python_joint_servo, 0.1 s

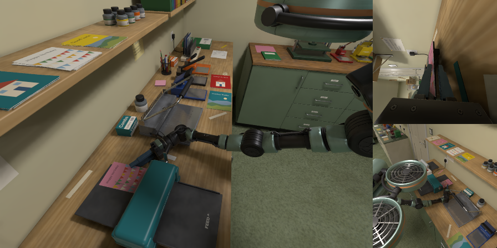R joints 62 50 -10 32 -90 61 -3, 575 -447 29, 98 8 -19, -19 -1 -98, 16. Torso joints 555. Camera 631 2 616, -42 -62 -66, -84 55 2
arm.servo_j([1.087, 0.874, -0.175, 0.565, -1.576, 1.056, -0.051])
arm.gripper.move(0.016)
torso.move(0.555)

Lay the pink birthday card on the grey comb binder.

arm.servo_j([1.086, 0.875, -0.171, 0.562, -1.571, 1.056, -0.062])
arm.gripper.move(0.012)
